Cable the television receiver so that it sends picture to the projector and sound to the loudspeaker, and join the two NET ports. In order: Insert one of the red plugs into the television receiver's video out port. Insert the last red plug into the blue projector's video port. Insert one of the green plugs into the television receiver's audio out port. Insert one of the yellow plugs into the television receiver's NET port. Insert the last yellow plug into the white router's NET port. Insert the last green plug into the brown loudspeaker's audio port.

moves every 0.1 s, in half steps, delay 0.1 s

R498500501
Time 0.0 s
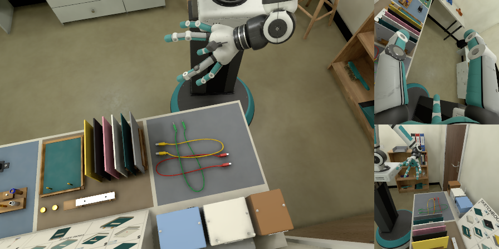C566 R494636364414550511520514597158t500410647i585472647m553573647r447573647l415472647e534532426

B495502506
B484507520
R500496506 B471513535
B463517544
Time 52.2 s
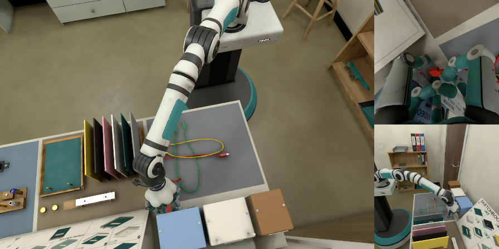C566 R472724266514590459597497526045t500467647i526492608m520528648r485519648l520506593e505646383

R496474515498496506500r496498502
R497478520497490510500r500503501
R499490520496484513500t500501500r503504499
R497494520496482513500t500502500m500500499r502504498
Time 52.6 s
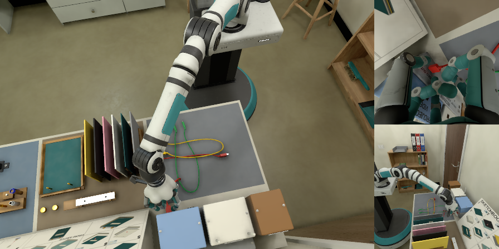C566 R471721269511590458594504533046t500467647i526492608m520528648r483519649l520506593e506637386

R495494517496482513500
R496496515497486512500r500501498
R499496512498490508500
R500496506499494504500t500501499
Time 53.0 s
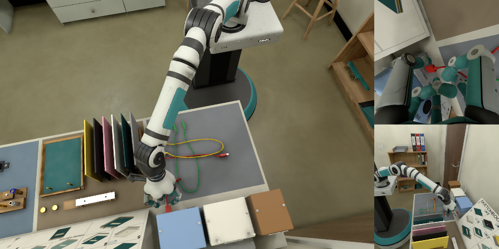C566 R470720272508590456589513543045t500469647i526492608m520528647r484521647l520506593e506632388

hold
hold
R505508497501500502500
R508518492
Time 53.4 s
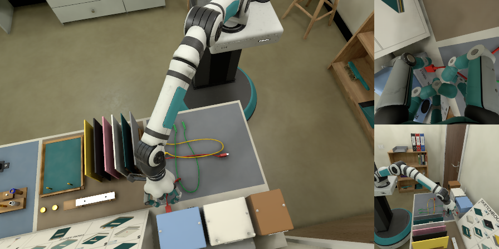C566 R470721272508590457589514544045t500470646i526492608m520528647r484521647l520506593e506633387

R507520491
R504516495
hold
hold
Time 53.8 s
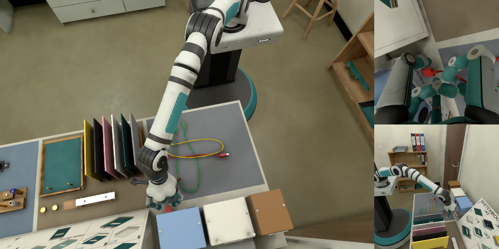C566 R471725270507590457589514544044t500470646i526492608m520528647r484521647l520506593e506636386

hold
Rt500510503r505494501
hold
Rt500510502r505494500
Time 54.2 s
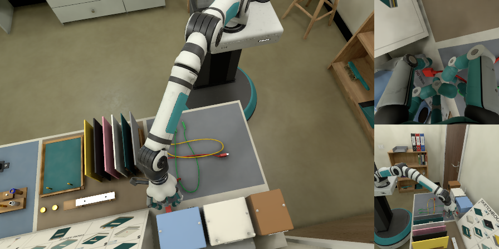C566 R471725270507590457589514544037t500477649i526492608m520528647r487518648l520506593e506636386

Rt500515497r505494500
Rt500515496r505494500
Rt500511497r504494499
Rt500513495r504493499
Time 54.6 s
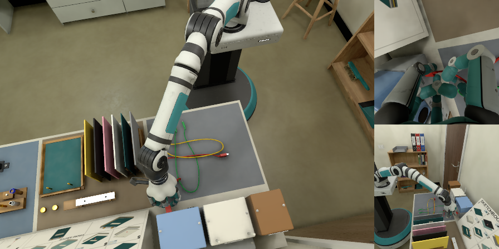C566 R471725271507590457589514544025t500490647i526492608m520528647r491514649l520506593e506636386

Rt500517491r503493499
Rt500521487r503491498
R502498501t500516489r503489497
Rt500506494
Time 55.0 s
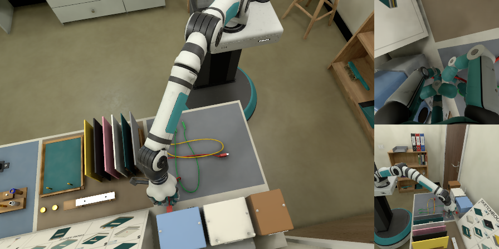C566 R471725271507590457589514544019t500501642i526492608m520528647r493516651l520506593e506636386

Rt500498499
hold
R504496501
R506496502
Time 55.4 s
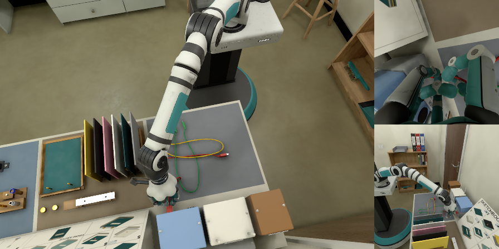C566 R472725271507590457589514544018t500499642i526492608m520528647r494514651l520506593e506636386

R505496497499500504500
R504494495498500506500
R504494493499500498500
R503494490501500490500
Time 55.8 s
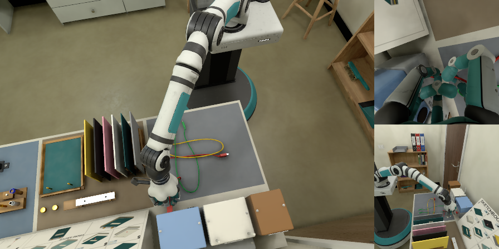C566 R472724270507590457588514544017t500498642i526492608m520528647r495513650l520506593e507636386

R503494488500500494500t500497502
R506494487497500503500
Rt500497501
Rt500499500
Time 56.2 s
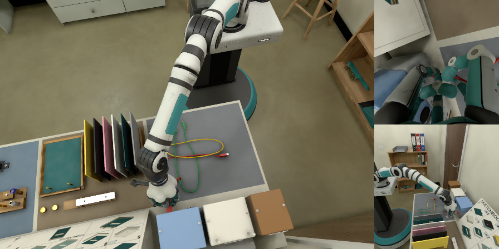C566 R472724270508590457589513544018t500497642i526492608m520528647r496513650l520506593e507638385

Rt500500498
Rt500503497
hold
R504496499
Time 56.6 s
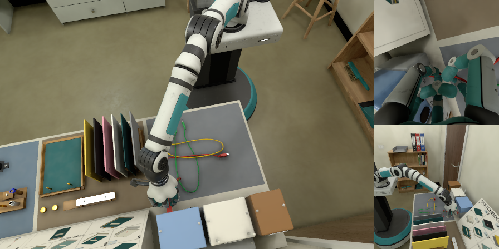C566 R472724269508590457589513544017t500497641i526492608m520528647r497512649l520506593e507638385

R501498504
R501498504t500499504
Rt500501504
Rt500503503
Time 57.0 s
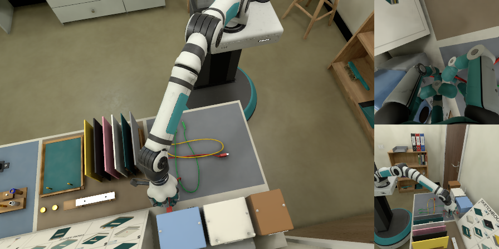C566 R472724270508590457588514545018t500496644i526492608m520528647r495512650l520506593e507636386

Rt500504500
Rt500505496
Rt500499498
Rt500491504r496506501
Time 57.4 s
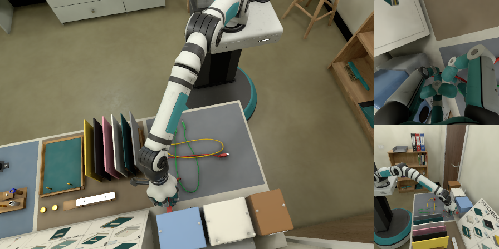C566 R472724270508590457589514544018t500497645i526492608m520528647r495513650l520506593e507636386

Rt500482506
Rt500486503r494506501
Rt500486502r494506500
Rt500486502m501500500r497503499
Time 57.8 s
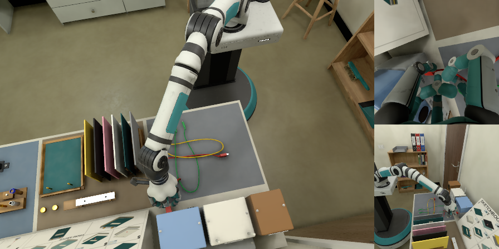C566 R472724270508590457589513544031t500485646i526492608m520528647r489518651l520506593e507636386

Rt500486501r499501500
Rt500486500r500500499
R501498502t500496499r498501498
Rt500502499r496503499
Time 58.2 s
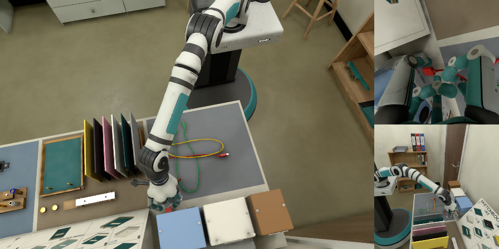C566 R472724270508590457589514544043t500469648i526492608m521528647r488520650l520506593e507636386

Rr496503499
Rr498501498
hold
hold
R498488508
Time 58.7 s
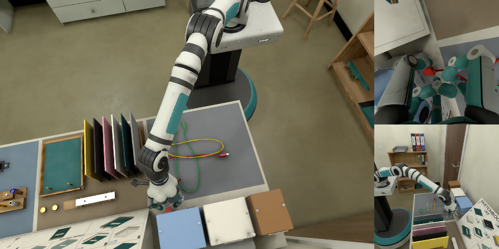C566 R472724270508590457589514544042t500473647i526492608m521528647r485521647l520506593e507636386

R495480511
R492476512
R495480511
R498488508
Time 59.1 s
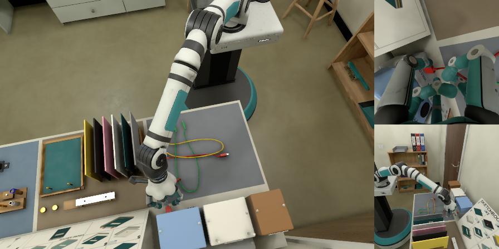C566 R471721272508590457589514544042t500473647i526492608m521528647r485521647l520506593e506633387

R499494504
hold
hold
R498482522
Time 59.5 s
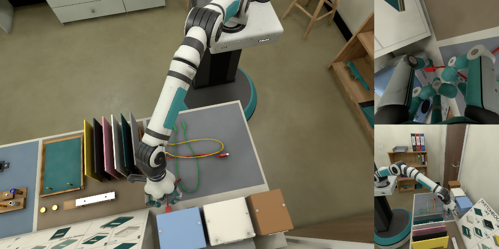C566 R471720272508590457589514544042t500473647i526492608m521528647r485521647l520506593e506633388

R495462542500504500500
R498444543500514494500
R506440531499524487500
R511444513500530485500
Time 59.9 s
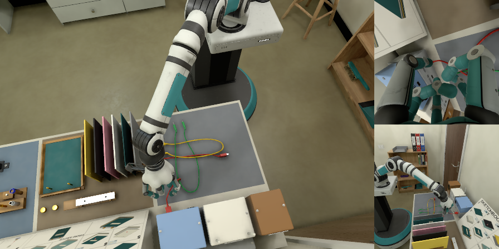C566 R470710280508589455593510535042t500473647i526492608m521528647r485521647l520506593e508620394

R513448504500532484500
R515452500500532484500
R515450500500532484500
R514452502500532484500
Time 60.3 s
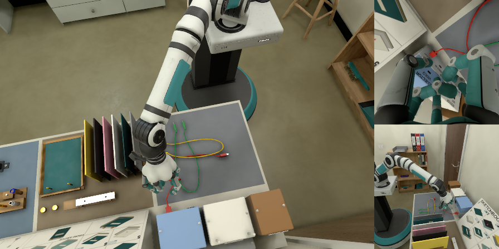C566 R472700280507588454599499514042t500473647i526492608m521528647r485521647l520506593e510616397

R514452502498532483500
R516454502499532481500
R516454502499532481500
R513456504501532482500
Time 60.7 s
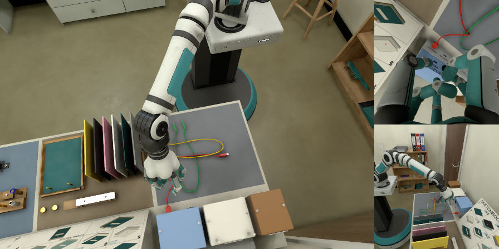C566 R476689280508587451598483486042t500473647i526492608m521528647r485521647l520506593e512610400

R513458506501532482500
R515460506501532482500
R517460507499532481500
R517462507499530481500
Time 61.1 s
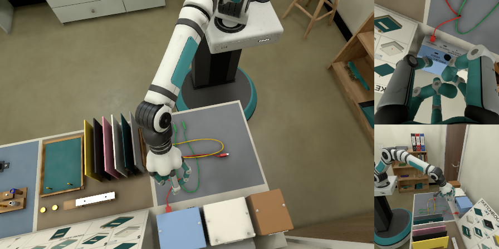C566 R479681281508586450588470462042t500473647i526492608m521528647r485521647l520506593e515606404

R515462506501530482500
R515466506501532482500
R517466507501532482500
R516470509501530480500
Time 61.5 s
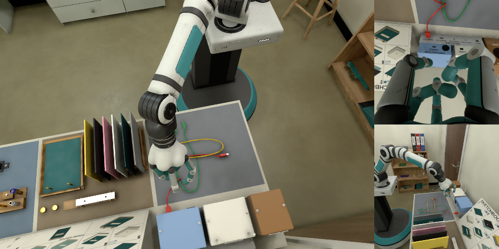C566 R483673282508585449571459442042t500473647i526492608m521528647r485521647l520506593e517603407

R516470509501530480500
R516474511503530480500
R516474511503530480500
R514476508503530480500
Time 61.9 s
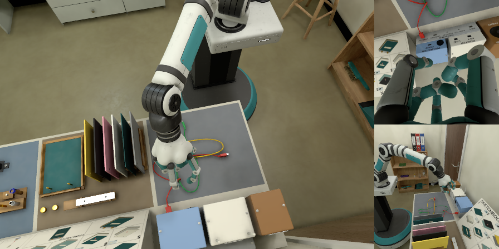C566 R486667283509585448548451427042t500473647i526492608m521528647r485521647l520506593e519600409

R514480508503530480500
R516482509503530480500
R516482511504530478500
R516486511504530478500
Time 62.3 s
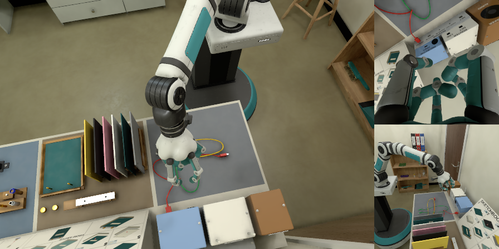C566 R490664285510585449521448417042t500473647i526492608m521528647r485521647l520506593e520598411

R514488508505530481500
R516488509505530481500
R516490511505530481500
R514494510506530479500
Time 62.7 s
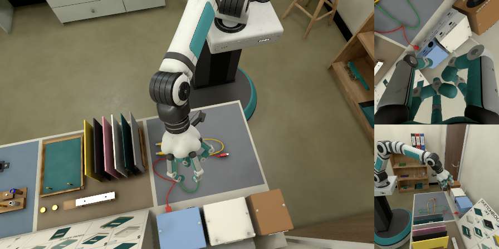C566 R493661287511586450493450414042t500473647i526492608m521528647r485521647l520506593e522597413

R514496510506530479500
R514498510507530481500
R514498510507530481500
R514502510508530479500
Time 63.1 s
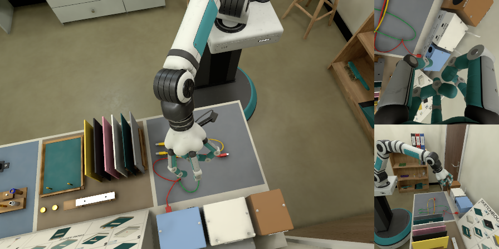C566 R496661288513587452466458416042t500473647i526492608m521528647r485521647l520506593e523596414

R514504510508530479500
R514506508509530482500
R514506508509530482500
R514510510509530482500
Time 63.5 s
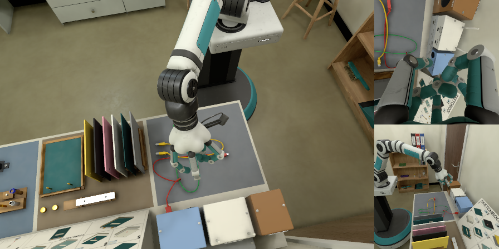C566 R499663290515588454441470425042t500473647i526492608m521528647r485521647l520506593e524595414

R511510511511528482500
R512512510511528482500
R512514508511530482500
R514516510511532482500
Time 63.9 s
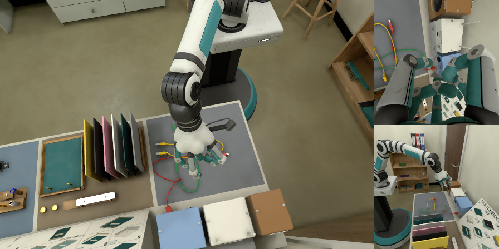C566 R502666292517589458423486438042t500473647i526492608m521528647r485521647l520506593e524596414

R514516510511530482500
R512518510511530482500
R512520510513530485500
R513522512514530485500
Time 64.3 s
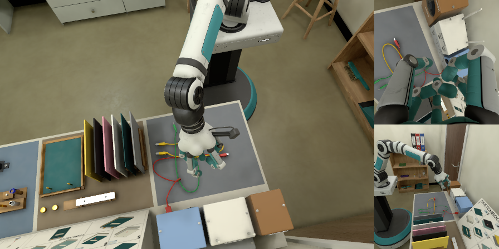C566 R505671294519591462409502458042t500473647i526492608m521528647r485521647l520506593e524596413

R513522512513530485500
R512522510513530485500
R512524510514530485500
R513526512516530486500
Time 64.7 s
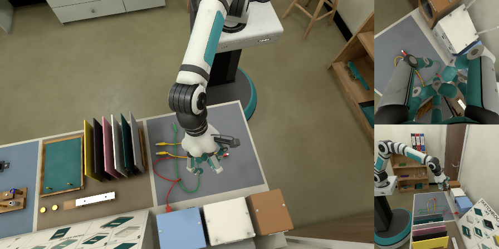C566 R507676296521592467403514478042t500473647i526492608m521528647r485521647l520506593e524597412

R513528514516530486500
R511528511514530487500
R511528511514530487500
R513528512516532488500
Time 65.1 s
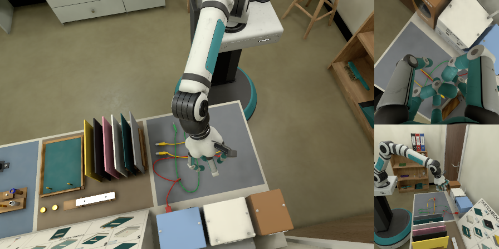C566 R511683298524593473404527507042t500473647i526492608m521528647r485521647l520506593e524598409

R513530514518532488500
R513530514517530490500
R511528513515528490500
R508516510510516494500
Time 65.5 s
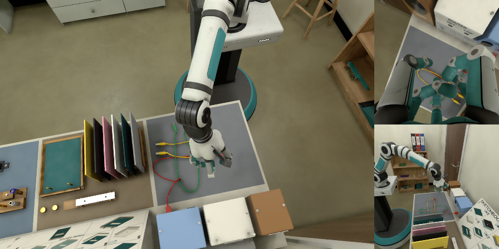C566 R514690301526594480411532533042t500473647i526492608m521528647r485521647l520506593e524600407

R503504505
R501498502500500500500
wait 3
R498498499
hold
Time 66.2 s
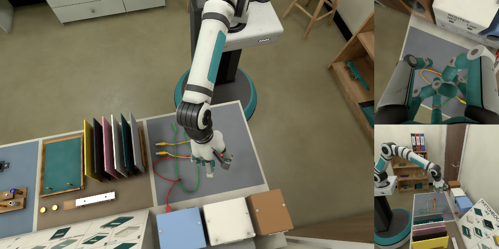C566 R514691302526594481412532535042t500473647i526492608m521528647r485521647l520506593e524600407

hold
hold
R506514510507514496500
R510528515515526492500
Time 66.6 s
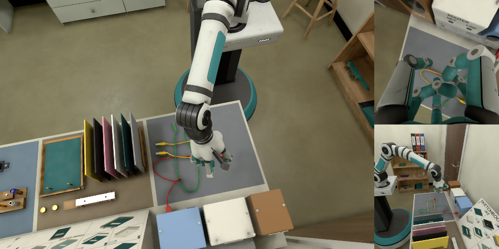C566 R514692302527595482414532540042t500473647i526492608m521528647r485521647l520506593e524601406

R513534514519530491500
R513532514519532493500
R514532518519532493500
R513532520519530493500
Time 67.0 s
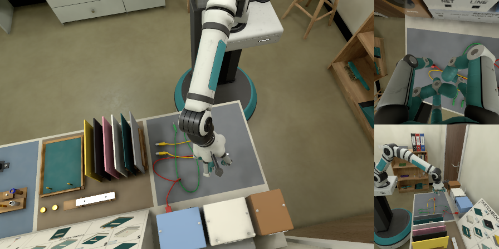C566 R517700305529595489428529563042t500473647i526492608m521528647r485521647l520506593e524603404

R512532518519530493500
R512534518520530495500
R514534518520530495500
R514532518520530495500
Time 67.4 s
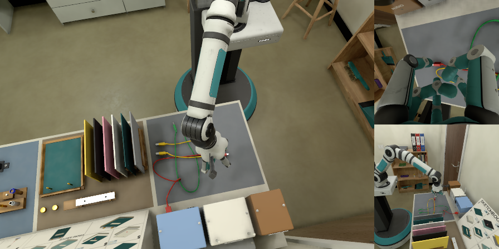C566 R520708309532595496447521582042t500473647i526492608m521528647r485521647l520506593e524606401

R513532520519530497500
R513534522519530497500
R513530520519530497500
R511528520519526499500
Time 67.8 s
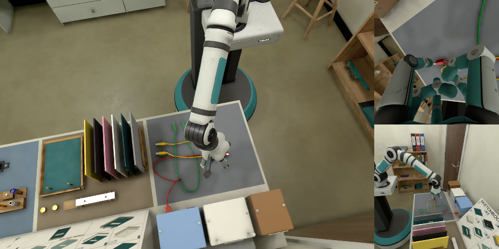C566 R523716314534594503468508594042t500473647i526492608m521528647r485521647l520506593e524608399

R510522517516520500500
R507516512511516499500
R503506505504508499500
hold
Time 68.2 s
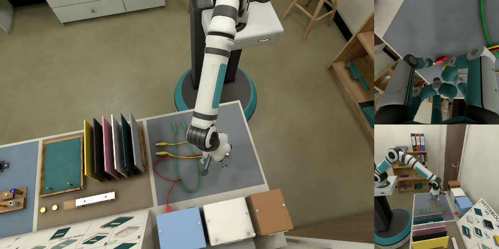C566 R524720316535593507480500598042t500473647i526492608m521528647r485521647l520506593e524610397

R499498502500500500500
hold
Rt500504500m494492500r505492500
Rm495493501
Rm495493501
Rm494492500
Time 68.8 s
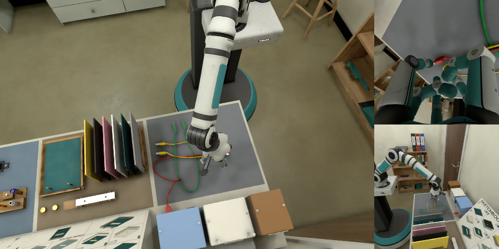C566 R524720316535593507480500598031t500477647i526492608m517522648r489516647l520506593e524610397

Rt500501500m493492499
Rr501499500
hold
Rm499498499
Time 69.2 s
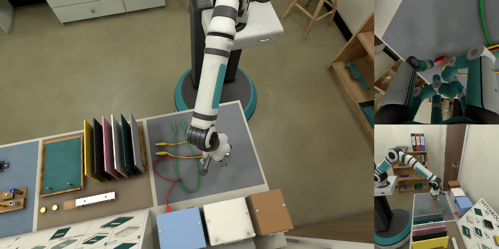C566 R524720316535593507480500598022t500477647i526492608m511515648r490514647l520506593e524610397

hold
hold
R517510505500502500500
R535524508500504500500
R533534507498504499500
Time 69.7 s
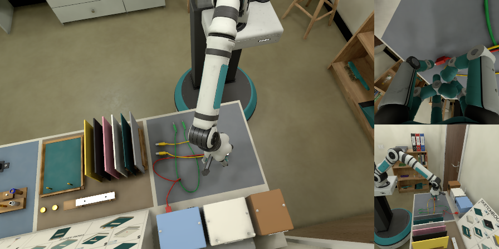C566 R528722317535593507481500598020t500478647i526492608m509513647r491513647l520506593e526610397

R521536506
R505530504
R494520500
R488508499
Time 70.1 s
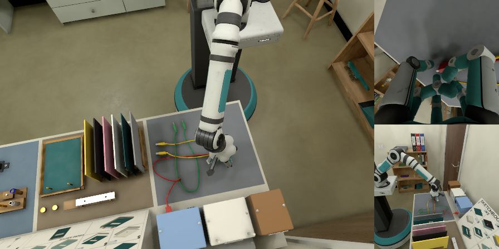C566 R530729317535593506482500598020t500478647i526492608m509513647r491513647l520506593e526612395

R485500500
R484498500
R484498500
R484498500
